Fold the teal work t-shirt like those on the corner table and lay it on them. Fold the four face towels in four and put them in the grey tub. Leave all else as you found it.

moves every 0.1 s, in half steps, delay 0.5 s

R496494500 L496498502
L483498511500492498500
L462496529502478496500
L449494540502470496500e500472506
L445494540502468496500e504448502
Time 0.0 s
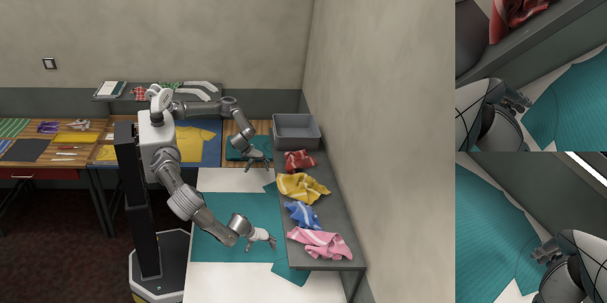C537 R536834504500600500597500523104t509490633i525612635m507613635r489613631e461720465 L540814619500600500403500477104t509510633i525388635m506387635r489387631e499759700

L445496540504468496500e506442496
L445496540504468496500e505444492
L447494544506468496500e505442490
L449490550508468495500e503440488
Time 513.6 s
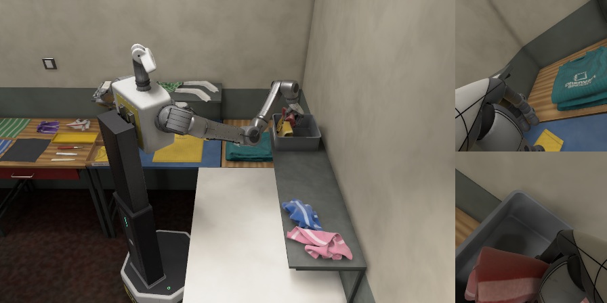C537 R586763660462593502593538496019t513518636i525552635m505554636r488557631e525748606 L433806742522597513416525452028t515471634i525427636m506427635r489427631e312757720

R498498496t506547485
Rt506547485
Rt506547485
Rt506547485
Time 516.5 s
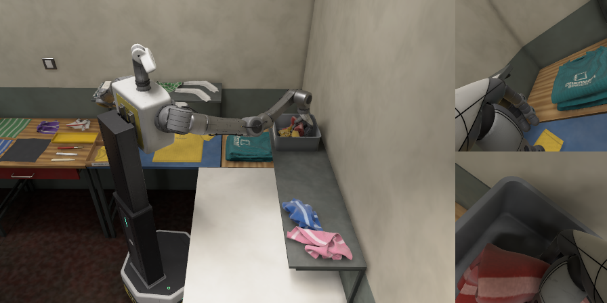C537 R599779660453588502588548496019t513518635i525552635m505554636r488557631e528737610 L433806742522597513416525452028t515471634i525427636m506427635r489427631e312757720

R498498496500500496500t500501499i501523500m499520500r500522500
R500498496502500494500t500498499i499520498m498514498r500516499
R502498498501500492500t500497499i498515497m498514497r500510499
R502496498499500492500t500499499i498510497m499511497r500503500
R502496496499500490500i499504499m500508499r500499500
R504494498499500486500i500497501m501499501
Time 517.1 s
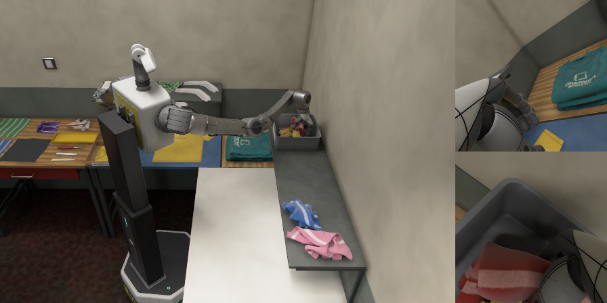C537 R599779660455589502589545496025t514522635i526563637m508564637r488567632e528739610 L433806742522597513416525452028t515471634i525427636m506427635r489427631e312757720

R504494498501500486500i501495502m501496502
R504494498501500486500m500495501
R504494496499500484500t500502500
R504492498499500482500t500502501i500498500m500499500
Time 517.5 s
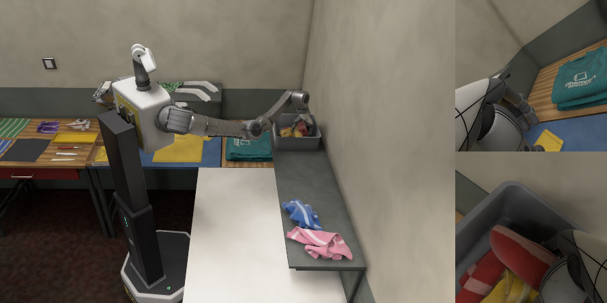C537 R600778660459591502591541496050t513519634i524586634m506584634r488584631e527741608 L433806742522597513416525452028t515471634i525427636m506427635r489427631e312757720

R504492498501500482500t500503501
R504488498501500482500
R504486496499500480500
R502484498499500480500t500502500i500499499
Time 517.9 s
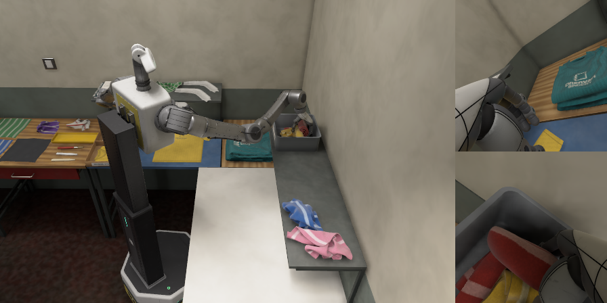C537 R601778660469595502595531496049t513518633i525583636m506583635r488583631e526745606 L433806742522597513416525452028t515471634i525427636m506427635r489427631e312757720

R502480498501500482500t500502500
R504478498501500482500
R504472498501500480500
R502466498501500480500
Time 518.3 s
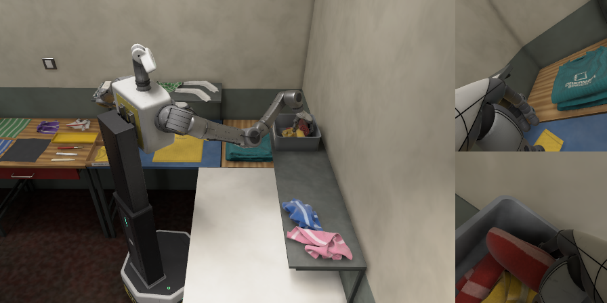C537 R603776660482598501598518496046t513519634i525582636m506582635r488583631e525750603 L433806742522597513416525452028t515471634i525427636m506427635r489427631e312757720

R502458496499500482500t500501499
R500448496499500486500e512484495
R498432496
R494420496500500502500i500500501
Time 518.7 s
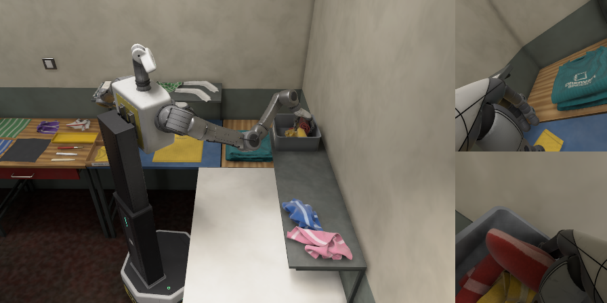C537 R605772660497600500600503496045t514520635i525581635m506582635r488583631e524753600 L433806742522597513416525452028t515471634i525427636m506427635r489427631e312757720

R486410497501500510500
R476408498501500518500t500499500
R470414498500500522500
R472432496499500520500
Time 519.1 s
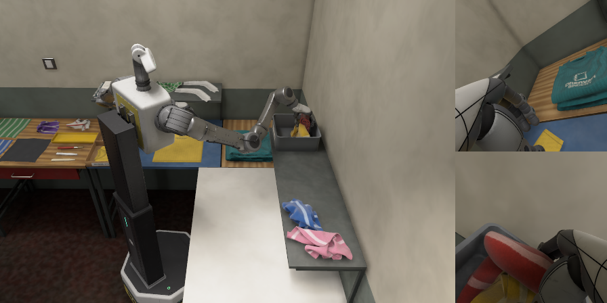C537 R606763660510599500599490496045t514521634i525581635m506582635r488583631e525753598 L433806742522597513416525452028t515471634i525427636m506427635r489427631e312757720

R482464497
R494490496
hold
hold
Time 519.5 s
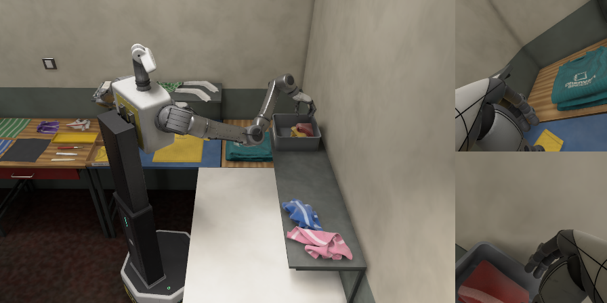C537 R603745660504600501600496496044t514521634i525581636m506582635r488582631e529743602 L433806742522597513416525452028t515471634i525427636m506427635r489427631e312757720

hold
hold
hold
R481502493500500494500t499496500i500504499m500503500r500503500
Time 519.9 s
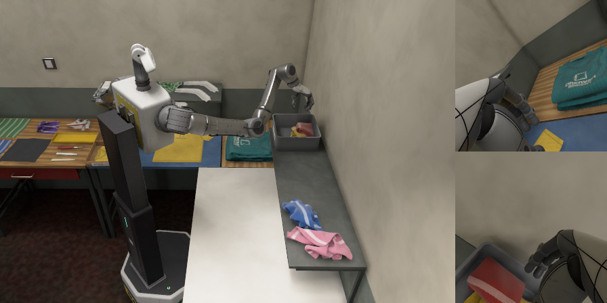C537 R598736660495600500600505496045t514520634i525581636m506582635r488582631e530737606 L433806742522597513416525452028t515471634i525427636m506427635r489427631e312757720

R463504491499500488500t499493500i500507499m500507500r500507500
R455506489501500486500t498490500i500510500m500510500r500510500
R455506489499500486500t498490500i500511500m500510500r500511500
R455508489499500486500t498490500i500510500m500510500r500510500
R455510489499500486500e490534479
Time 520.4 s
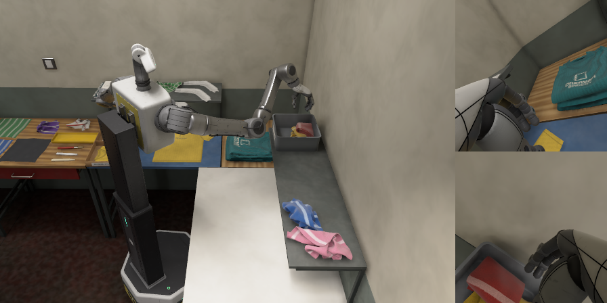C537 R598737660495600500600505496045t514520634i525581636m506582635r488582631e530737606 L433806742522597513416525452028t515471634i525427636m506427635r489427631e312757720

R461516489499500486500e490534475
R469522486499500486500e486538475
R473528484499498484500
R479530483499500486500
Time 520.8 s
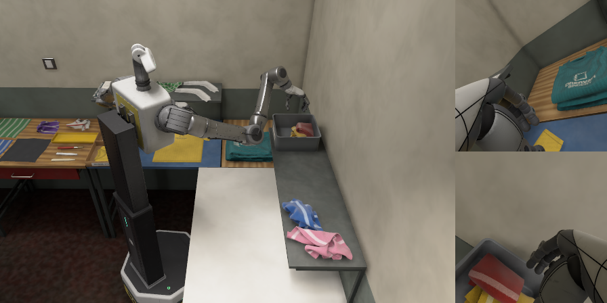C537 R591738659506600500600494495066t512510634i525592635m507592635r488593631e527746602 L433806742522597513416525452028t515471634i525427636m506427635r489427631e312757720

R487520489499500492500
hold
hold
hold
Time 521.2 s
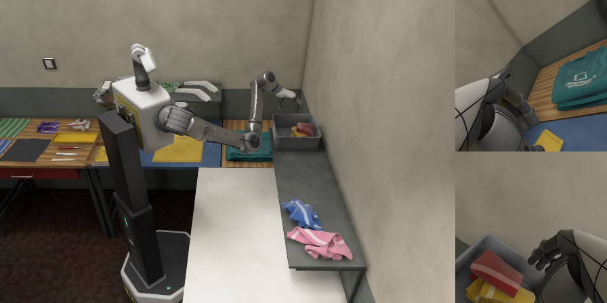C537 R583741657517599500598483496078t511504634i525598635m507599635r488599631e524754597 L433806742522597513416525452028t515471634i525427636m506427635r489427631e312757720

R500500496500500500500
Ri500501500
R498498496t502511502i501510498m500504500r500501500
Rt506537502i502525493m500518500r499510499
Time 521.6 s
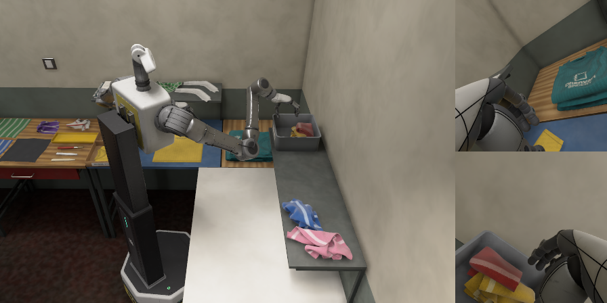C537 R580745655524597499597476496078t511504634i525598635m507599635r488599631e522760593 L433806742522597513416525452028t515471634i525427636m506427635r489427631e312757721

Rt512566492i503543480m499542493r497531494
Rt516582470i502537479m498551483r495540487
Rt513562467i501525481m498542477r494540478
Rt507532478i501512489r496525482
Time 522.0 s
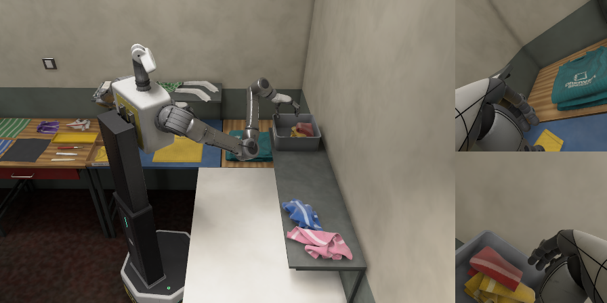C537 R580746655524597499597476496079t511504634i525598635m507599635r488599631e522760593 L433806742522597513416525452028t515471634i525427636m506427635r489427631e312757720

Ri501508492m500510490r498512489
Rt501505495m500504496r499505495
Rt501504496
Rr500501499e522476474
